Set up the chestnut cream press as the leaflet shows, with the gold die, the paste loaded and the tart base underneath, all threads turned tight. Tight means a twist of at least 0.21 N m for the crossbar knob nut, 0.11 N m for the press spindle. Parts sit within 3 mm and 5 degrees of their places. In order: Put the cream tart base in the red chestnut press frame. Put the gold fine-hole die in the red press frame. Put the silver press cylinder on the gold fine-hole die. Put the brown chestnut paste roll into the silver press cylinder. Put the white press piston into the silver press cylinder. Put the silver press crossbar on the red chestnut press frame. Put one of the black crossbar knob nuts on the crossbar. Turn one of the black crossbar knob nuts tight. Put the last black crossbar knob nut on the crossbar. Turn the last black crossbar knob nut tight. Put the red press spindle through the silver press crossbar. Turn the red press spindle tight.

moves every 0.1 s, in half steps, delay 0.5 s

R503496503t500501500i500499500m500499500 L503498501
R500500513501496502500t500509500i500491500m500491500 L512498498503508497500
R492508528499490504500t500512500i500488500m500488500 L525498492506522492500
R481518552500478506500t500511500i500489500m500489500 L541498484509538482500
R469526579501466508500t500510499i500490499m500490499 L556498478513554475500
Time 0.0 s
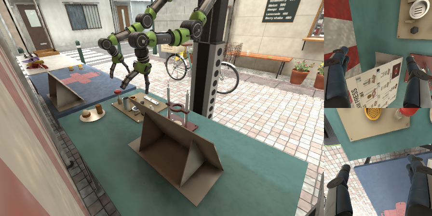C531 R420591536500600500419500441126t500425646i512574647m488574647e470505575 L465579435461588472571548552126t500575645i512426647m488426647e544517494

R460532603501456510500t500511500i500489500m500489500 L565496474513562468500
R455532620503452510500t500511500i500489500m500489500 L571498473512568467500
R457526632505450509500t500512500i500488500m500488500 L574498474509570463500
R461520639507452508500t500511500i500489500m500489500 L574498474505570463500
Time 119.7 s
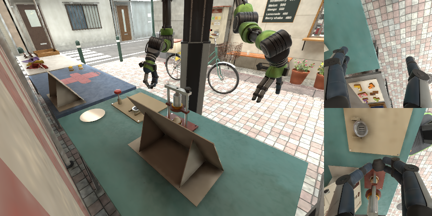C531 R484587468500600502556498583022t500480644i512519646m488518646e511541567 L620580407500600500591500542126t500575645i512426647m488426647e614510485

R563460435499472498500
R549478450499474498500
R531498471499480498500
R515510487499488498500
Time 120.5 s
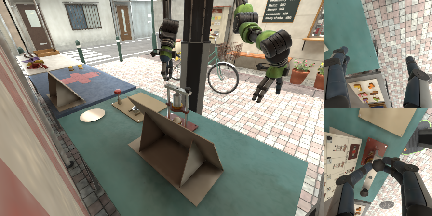C531 R507567443500600504532497595022t500480644i512519646m488518646e512535542 L621580407500600500591500542126t500575645i512426647m488426647e614510485

hold
R499502504
R497506505
R497510505497500499500
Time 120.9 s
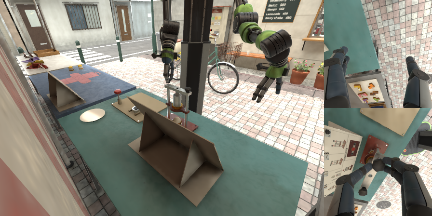C531 R508569442500600504528496596022t500480644i512519646m488518646e512535540 L620580407500600500591500542126t500575645i512426647m488426647e614510485

R499512504
R499512504
R499510503
R499508503
R501504502
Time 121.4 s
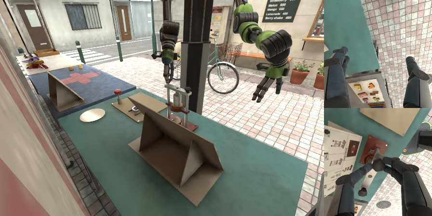C531 R508570442501600503528497596022t500480644i512519646m488518646e512535541 L621580407500600500591500542126t500575645i512426647m488426647e614510485

hold
hold
R501502502500534500500
R499502503500570500500
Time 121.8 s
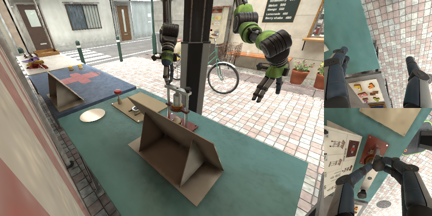C531 R508571442501600503528497596022t500480644i512519646m488518646e512536542 L620580407500600500591500542126t500575645i512426647m488426647e614510485

R499502504500598500500t500508498m500492497
R499502504501610502500
R499502504501616502500
R499502503501612502500
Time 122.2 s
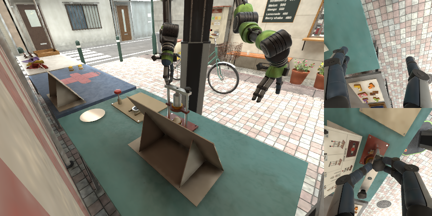C531 R508572442501600502529497596021t500480644i512519646m488518646e512536542 L620580408500600500591500542126t500575645i512426647m488426647e614510485

R499502503501582502500
R499502503501548502500
hold
hold
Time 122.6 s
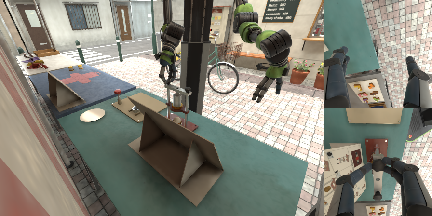C531 R508572442503600502570497571021t500479644i512518646m488518646e514534539 L621580407500600500591500542126t500575645i512426647m488426647e614510485

R499502503500504500500
hold
hold
Rt500507498i500494498m500495498
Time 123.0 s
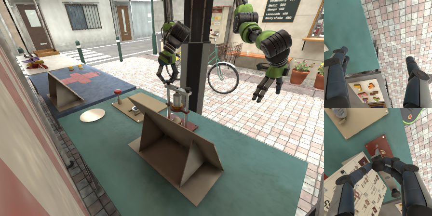C531 R508572442503600501593497536021t500479645i512518646m488518646e516532533 L621580407500600500591500542126t500575645i512426647m488426647e614510485

Rt500502500i500498500m500498500
Rt500499500i500501500m500501500
Rt500498500i500502500m500502500
Rt500497500i500503500m500503500
Rt500496500i500504500m500504500
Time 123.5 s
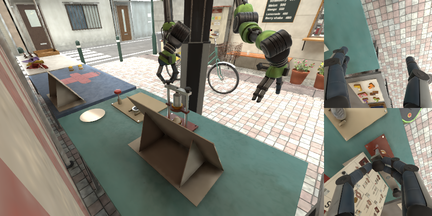C531 R507572442503600501594497534022t500479645i512518646m488518646e516532533 L621580407500600500591500542126t500575645i512426647m488426647e614510485

Rt500491500i500510500m500510500
Rt500494500
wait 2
R502498506
R515496527499496503500
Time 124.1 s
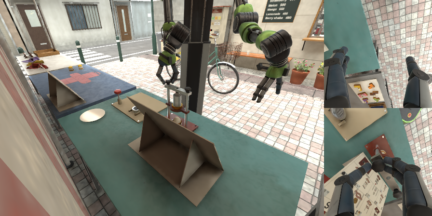C531 R507572442503600501594497534028t500476645i512521646m488521646e516532533 L621580407500600500591500542126t500575645i512426647m488426647e614510485

R528494548497494505500
R543496555497492505500
R553498546499490504500
R561498520501490502500t500503500
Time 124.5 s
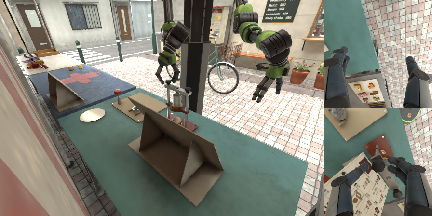C531 R507572442503600501594497534043t500470645i512530646m488529646e516532533 L621580407500600500591500542126t500575645i512426647m488426647e614510485

R563500494500490500500t500506500
R547498464499488498500t500508500
R524498439497486499500t500506500
R488502439500486500500
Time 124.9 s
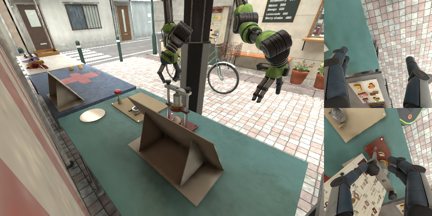C531 R510572447501600500593499536046t500466645i512530646m488530646e517534538 L620580407500600500591500542126t500575645i512426647m488426647e614510485

R460502454500488500500t500496500
R443500487500490500500t500495501
R439498518499490498500t500495500
R454496547499490498500t500495501
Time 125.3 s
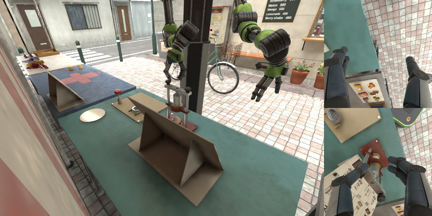C531 R518571450500600500592500539041t500472645i512530646m488530646e519534539 L620579408500600500591500542126t500575645i512426647m488426647e613510485

R472498564500492500500
R506500563500492500500
R532500553500492500500t500505499
R553500527500490500500t500506499
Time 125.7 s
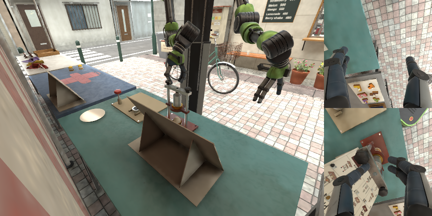C531 R516572441499600500589500546040t500473645i512530646m488530646e519532534 L621581407500600501591500542126t500575645i512426647m488426647e614510485

R561500501500490500500t500507499
R551500469500488500500t500508499
R530498444500488500500t500505499
R495500441500488500500
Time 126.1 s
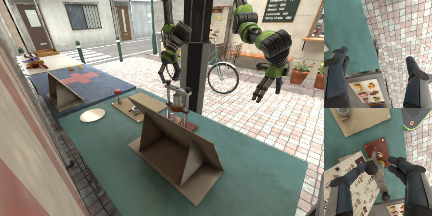C531 R510572448500600500587500550049t500464646i512530646m488530646e516535541 L620580408500600500591500542126t500575645i512426647m488426647e614511486

R467502452500488500500t500496501
R447500479499490498500t500495501
R437498508499490498500t500493501
R447498536499490498500t500493501
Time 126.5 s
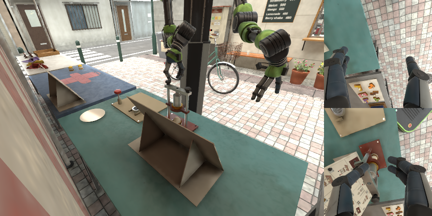C531 R518572451500600500584500554040t500472645i512530646m488530646e518536543 L620580408500600500591500542126t500575645i512426647m488426647e613510485

R462500559500490500500t500495501
R494500565500492500500
R524500560500492500500
R550500536500492500500t500505500
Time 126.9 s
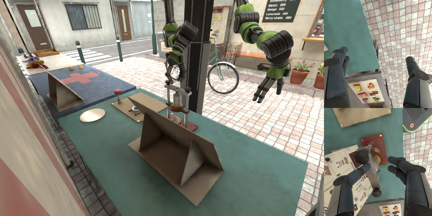C531 R517572442499600500581500558037t500475644i512530646m488530646e518533537 L621580407499600501591500542126t500575645i512426647m488426647e614510485

R562500509500490500500
R553500476500490500500t500508499
R540498449500486500500
R505500439500488500500
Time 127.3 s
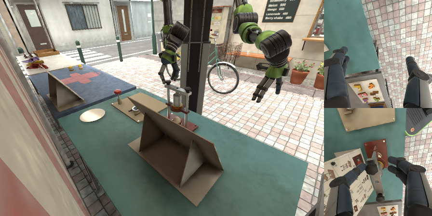C531 R509572448500600500577500563049t500464646i512530646m488530646e515536544 L620580407500600500591500542126t500575645i512426647m488426647e614511486

R476502445502488499500t500496501
R450500470499490498500t500495501
R438500497499490498500t500493501
R442498529499490498500t500494501
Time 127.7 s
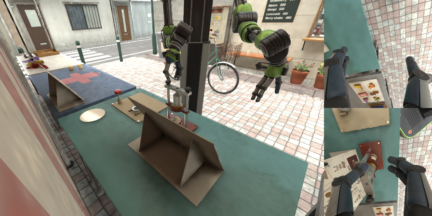C531 R516572453500600499575500566041t500472645i512530646m488530646e517537547 L620580408500600500591500542126t500575645i512426647m488426647e613510485

R454500553500492500500t500496501
R485500564500492500500
R515500560500492500500
R543500543500490500500t500505499
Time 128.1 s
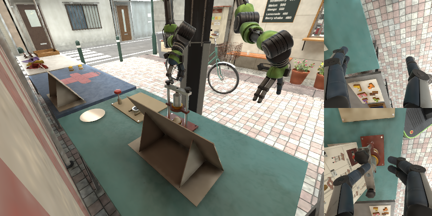C531 R516572443499600500571500571039t500473645i512530646m488530646e517535540 L621580407499600501591500542126t500575645i512426647m488426647e614510485

R559500519500490500500t500507499
R556498486500488500500t500509498
R546498455500486500500t500506499
R516500440500488500500
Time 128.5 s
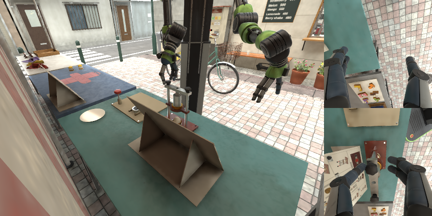C531 R508572448500600500567500574049t500463646i512530646m488530646e514537546 L620580407500600500591500542126t500575645i512426647m488426647e614511486

R490502442500488500500t500496501
R478500459t500495501
Rt500494501
Rt500494501
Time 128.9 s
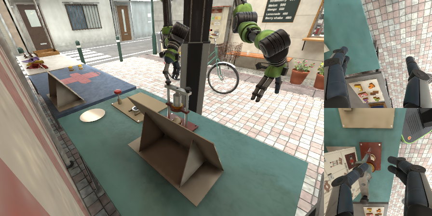C531 R514572454500600500564500577041t500472645i512530646m488530646e515538550 L620580408500600500591500542126t500575645i512426647m488426647e613510485

hold
Rt500497501
hold
R496500501
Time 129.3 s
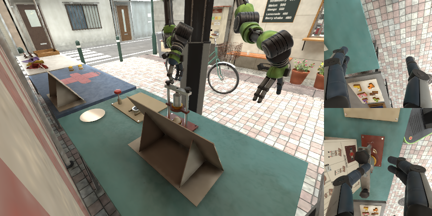C531 R516572445499600500559500581039t500473645i512530646m488530646e516536543 L621580407499600500591500542126t500575645i512426647m488426647e614510485

R478500505t500501500
R459500509500498500500
R452500526t500502499
R460500545500496500500t500503499
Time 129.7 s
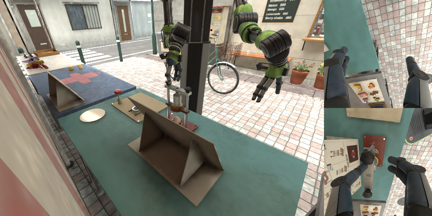C531 R515572444500600500558500581046t500467646i512530646m488530646e516536542 L620580408500600500591500542126t500575645i512426647m488426647e614510485

R483498558t500504499
R510498562500496500500t500506499
R537498549500496500500t500508499
R559500527t500510499
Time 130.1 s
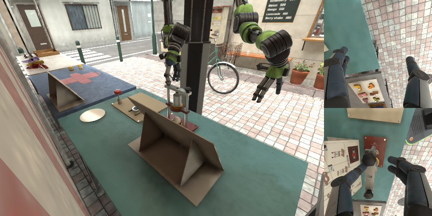C531 R513572444500600500558500581047t500466646i512530646m488530646e515536543 L621580407500600500591500542126t500575645i512426647m488426647e614510485

R568500488501494497500t500511499
R564498450499492498500
R533500434
R502500441500494500500t500497500
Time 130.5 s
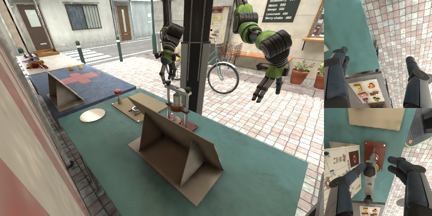C531 R508572450499600500557501582050t500463646i512530646m488530646e514538550 L620580407500600500591500542126t500575645i512426647m488426647e614510485

R462500468t500495500
R437498500500496500500t500495500
R428496530499496498500t500496501
R433496553500496500500
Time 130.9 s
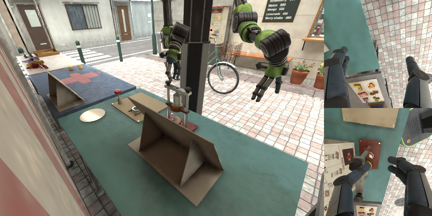C531 R516572452500600500555500583037t500475644i512530646m488530646e516538550 L620580408500600500591500542126t500575645i512426647m488426647e614510485

R458500566500496500500
R493500563t500506499
R535500541500496500500t500505499
R562500516
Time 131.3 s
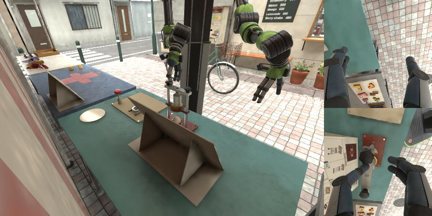C531 R514573444500600500553500585042t500470645i512530646m488530646e515536544 L621580407500600501591500542126t500575645i512426647m488426647e614510485

R570500481500496500500t500501500
R567500453500496500500t500498500
R539500439500494500500t500494501
R506502441t500492502
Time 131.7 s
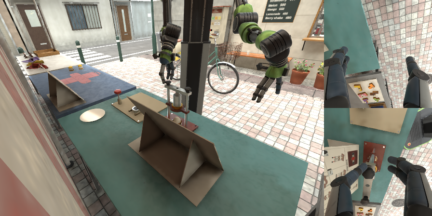C531 R506572452500600500551500586045t500468646i512530646m488530646e513538551 L620580408500600500591500542126t500575645i512426647m488426647e614511485

R465500465500496500500t500494501
R439498493500496500500t500499500
R426496526t500501500
R431498548499496498500
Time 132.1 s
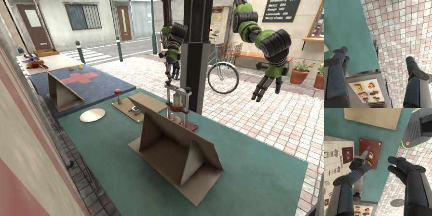C531 R515572452500600500549500587037t500475644i512530646m488530646e515538551 L620580408500600500591500542126t500575645i512426647m488426647e613510485

R457500560500496500500
R490500560500496500500t500507499
R531498543500496500500t500506499
R561500520500496500500t500502499
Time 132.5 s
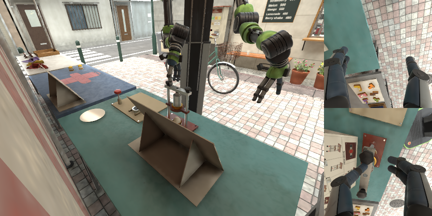C531 R514573444499600500547500588046t500467646i512530646m488530646e515536545 L621580407500600501591500542126t500575645i512426647m488426647e614510485

R572500487500496500500t500499500
R569500459
R542500442500494500500
R510500440t500492502
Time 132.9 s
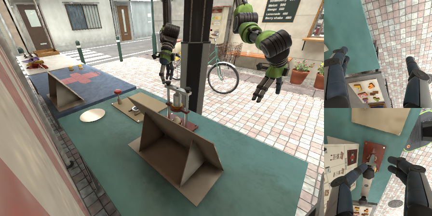C531 R506572452500600500545500589045t500468646i512530646m488530646e513539552 L620580408500600500591500542126t500575645i512426647m488426647e614511485

R469500462500494500500
R439498488t500498500
R427498520499496498500t500501500
R428496544500496500500
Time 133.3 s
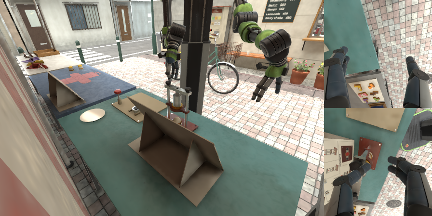C531 R515572453500600500544500590038t500475644i512530646m488530646e515539552 L620580408500600500591500542126t500575645i512426647m488426647e613510485

R453498557500496500500
R488500561t500507499
R529498543500496500500t500506499
R558500523t500502499
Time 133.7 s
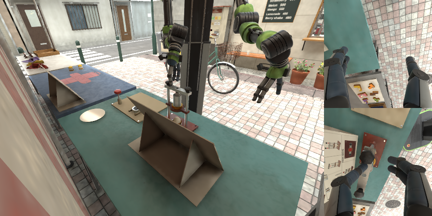C531 R514573445500600500541500591045t500467646i512530646m488530646e515537546 L621580407500600501591500542126t500575645i512426647m488426647e614510485

R571500492500496500500
R572500464t500498500
R547500445500494500500t500494501
R519502441t500492502
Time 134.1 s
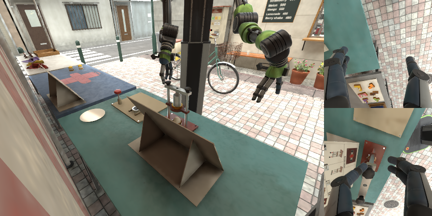C531 R505572450500600500539500592046t500467646i512530646m488530646e512539552 L620580407500600500591500542126t500575645i512426647m488426647e614511485

R499500458t500493502
Rt500498501
Rt500501500
hold
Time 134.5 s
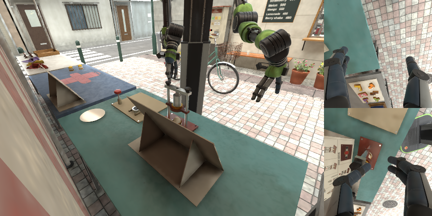C531 R514572453500600500538500593037t500475644i512530646m488530646e514539553 L620580408500600500591500542126t500575645i512426647m488426647e613510485

hold
hold
R468500487t500504500i500496500m500497500
R439500476t500505500i500495500m500496500
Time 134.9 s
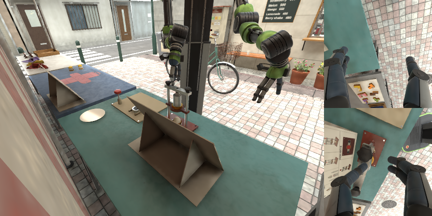C531 R516573445500600500536500593046t500467646i512530646m488530646e515537546 L621580407500600501591500542126t500575645i512426647m488426647e614510485

R438500478t500505500
Rt500505500i500496500m500496500
R482498497t500505500i500496500m500496500
Rt500505500i500496500m500496500
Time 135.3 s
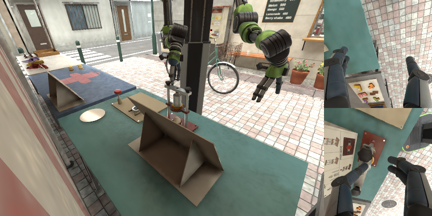C531 R516572445500600500536500593044t500469646i512530646m488530646e515537546 L621580408500600500591500542126t500575645i512426647m488426647e614510485

Rt500505500i500496500m500496500
Rt500505500i500496500m500496500
Rt500501500i500496501m500496501
Rt500499499i500501500m500496500
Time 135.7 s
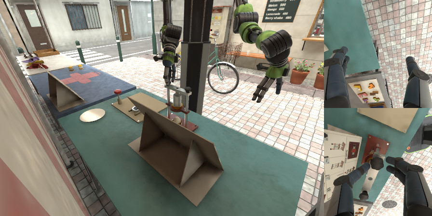C531 R508573442500600500536500593034t500474646i512525646m488526646e513536543 L620580407500600500591500542126t500575645i512426647m488426647e614510485

Rt500502499i500499499m500501500
Rt500512496i500492497m500494498
Rt500522492i500484495m500487495
R499498503500502500500i500484495m500486495
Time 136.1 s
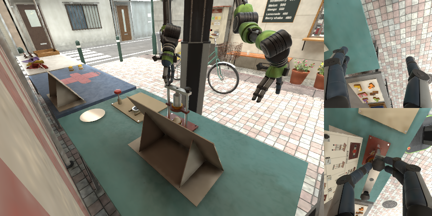C531 R508573442500600500536500593025t500479646i512521646m488521646e513536543 L621580408500600500591500542126t500575645i512426647m488426647e614510485

R499498503500520500500m500486495
R499498504500540500500t500519492i500483494
R499498504500556500500t500520491m500485494
R499498504500564500500t500521490i500482493m500484494
R499498504500568500500t500524489i500481493m500482493
R499498504498570501500t500526488i500479492m500481493
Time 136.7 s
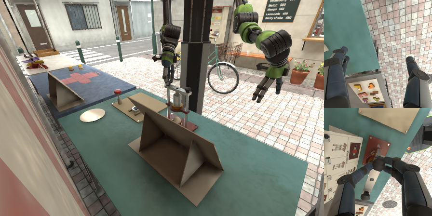C531 R508573442500600500536500593021t500481645i512520646m488519646e513536543 L620580407500600500591500542126t500575645i512426647m488426647e614510485

R499498504498570501500
R499498504501570502500t500525488m500481492
R501498504501570502500i500480492
R501498504500566500500
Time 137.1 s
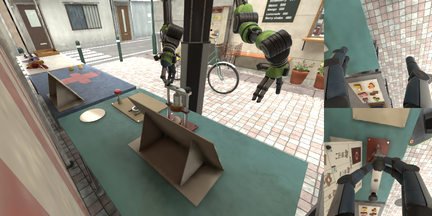C531 R507573442500600500558500582020t500482645i512519646m488518646e514535541 L621580407500600500591500542126t500575645i512426647m488426647e614510485

R501498502500550500500
hold
hold
hold
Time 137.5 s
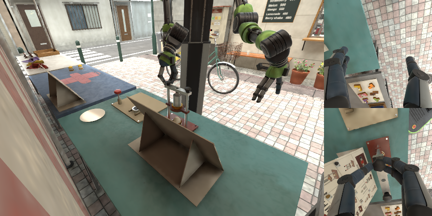C531 R507573442500600500583500555019t500482645i512518646m488519646e515534537 L620580407500600500591500542126t500575645i512426647m488426647e614510485

hold
hold
Rt500513495i500491497m500489497
R503498501500504500500t500499500i500499500m500499500
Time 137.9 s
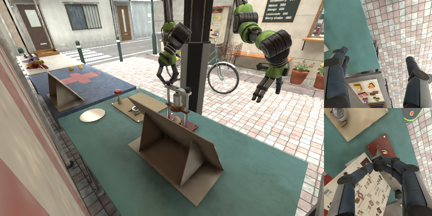C531 R507573442500600500595500530019t500482645i512518646m488519646e516532533 L620580407500600500591500542126t500575645i512426647m488426647e614510485

Rt500498500i500501500m500501500
Rt500498500i500503500m500503500
Rt500498500i500504500m500504500
R501496502t500493500i500508500m500508500
R499480503t500482500i500517500m500516500
R497462505t500483500i500516500
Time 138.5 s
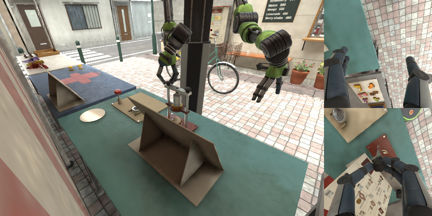C531 R507573442500600500596500528021t500481645i512518646m488520646e516531532 L620580408500600500591500542126t500575645i512426647m488426647e614510485

R483450514499500496500
R464450526498498494500t500496500
R433464547500498494500
R406484566501498496500
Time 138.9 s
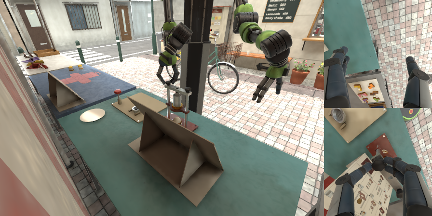C531 R507573442500600500596500527029t500477645i512523646m488524646e516531532 L621580407500600500591500542126t500575645i512426647m488426647e614510485

R387504579
R378518584
R374528585
R374536585
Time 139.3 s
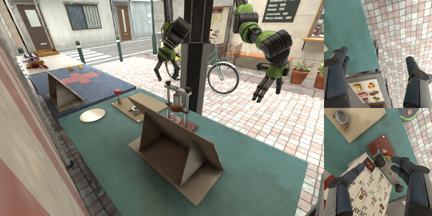C531 R506567443501600500596499527060t500461645i512538646m488537646e516531532 L621580407500600500591500542126t500575645i512426647m488426647e614510485

R376542585
R376544583499500503500
R377546582499500504500
R377548580
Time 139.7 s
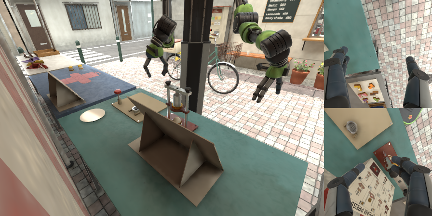C531 R490566454503600500596497528060t500461645i512538646m488538646e510535542 L620580407500600500591500542126t500575645i512426647m488426647e614510485

R377550580
R376550578499500504500
R376552578
R376554578
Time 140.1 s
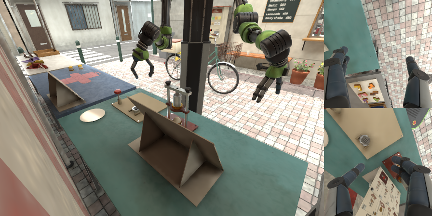C531 R470572467504600500596497528060t500461645i512538646m488538646e507539553 L620580407500600500591500542126t500575645i512426647m488426647e614510485

R378556578
R383558574
R397554565499500504500
R415552555
